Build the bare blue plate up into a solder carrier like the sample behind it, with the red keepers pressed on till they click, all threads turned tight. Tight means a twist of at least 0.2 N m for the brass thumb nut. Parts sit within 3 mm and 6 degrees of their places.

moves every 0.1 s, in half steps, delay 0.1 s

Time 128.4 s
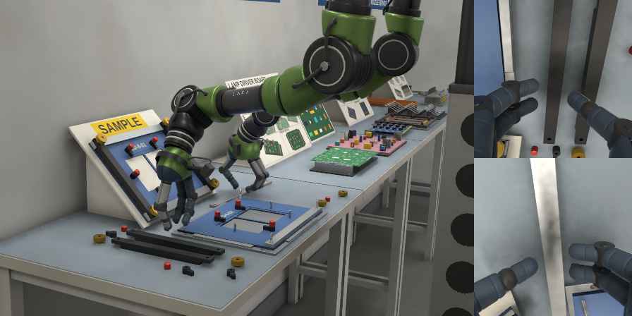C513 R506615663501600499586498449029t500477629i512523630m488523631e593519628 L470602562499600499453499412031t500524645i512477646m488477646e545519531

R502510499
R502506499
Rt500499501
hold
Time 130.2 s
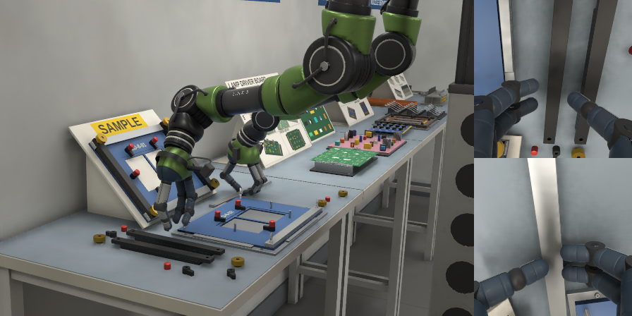C513 R506617663501600499586498449011t500487625i512515630m488515630e591519629 L470602562499600499453499412031t500524645i512477646m488477646e545519531

R500422496t500515491i500485492
R496390486t500517489
R489366476501498502500
R483358457502498504500t500519487
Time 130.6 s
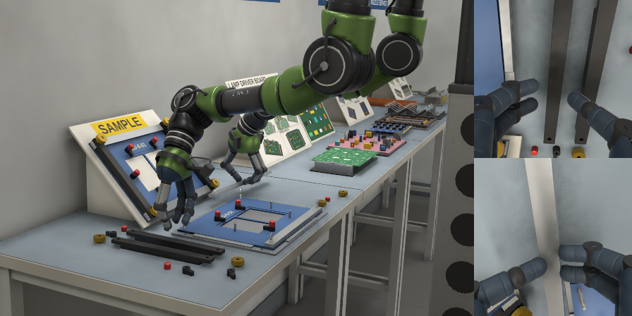C513 R506607662501600499586498449010t500486628i512513629m488513629e596519627 L469602562500600499453499412031t500524645i512477646m488477646e545519531

R476362436502498505500
R465382413503496507500
R456408391504496509500
R448448374505496511500
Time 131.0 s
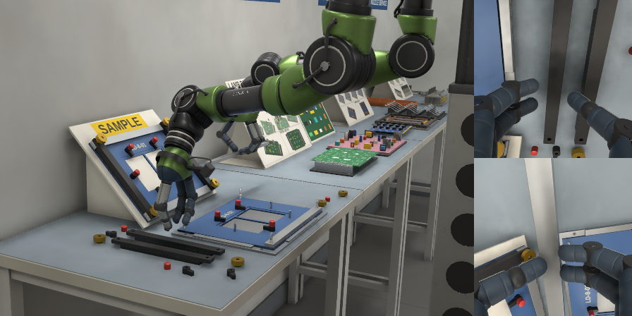C513 R502585654498600501587502450010t500486628i512513629m488513630e602519625 L470602562499600499453499412031t500524645i512477646m488477646e545519531

R444490365506496513500
R448536368506496513500
R452572377506494513500
R461594397505494511500
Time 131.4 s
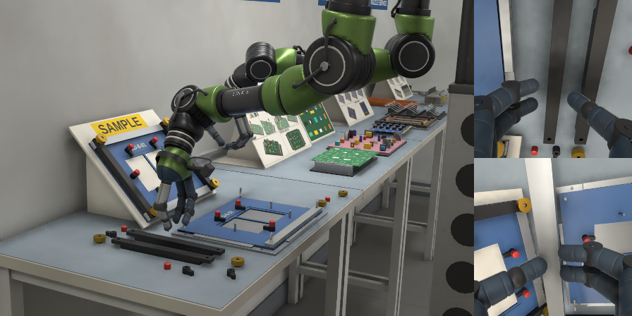C513 R493581633492600504588509452010t500486628i512513629m488513630e599519625 L470602562499600499453499412031t500524645i512477646m488477646e545519531

R470604417504496509500
R479596439501496508500
R486580458501498506500
R493554475501498506500
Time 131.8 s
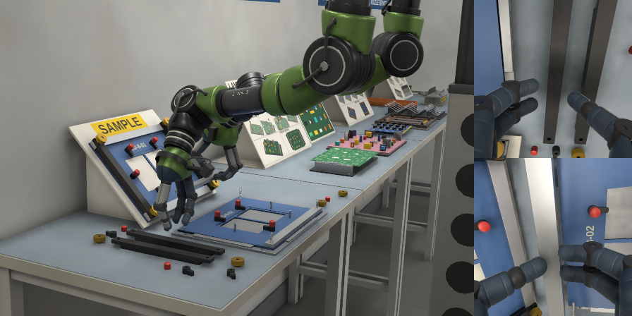C513 R487597619487599507588515455010t500486628i512513629m488513630e591519623 L469602562499600499453499412031t500524645i512477646m488477646e545519531

R499528487
R502512495
hold
hold
